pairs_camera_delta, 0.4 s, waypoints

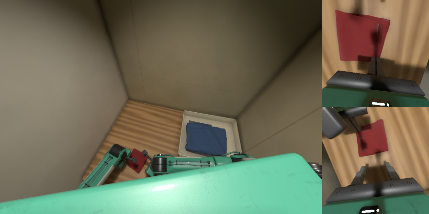R -70 374 767, -32 43 84, 49 -69 54, 60. L -233 380 830, 3 63 78, -49 69 -54, 2. Base. Head -9 52. Camera 906, 0 -62 -79

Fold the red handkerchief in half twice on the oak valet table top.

R: position x=+0 y=+0 z=+0 rotation rx=+0.1 ry=+0.5 rz=-0.3 | L: position x=+1 y=+4 z=+4 rotation rx=+0.1 ry=+0.0 rz=+0.0 grip=+3 | base forward=+0 left=-1 turn_left=+0.0 | head pan=+0.1 tilt=+0.2
